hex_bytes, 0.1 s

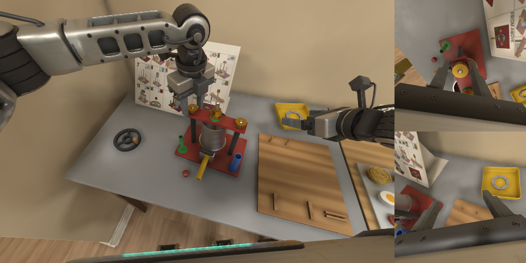R 306 351 310, -22 66 72, 95 0 30, 89. L -13 329 330, 0 100 0, 78 0 63, 44. Base. Head -4 54. Camera 528, 0 81 59, 100 0 0

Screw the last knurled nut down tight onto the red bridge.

8008008008008008002FC8008008008007FE51D992800800800800800
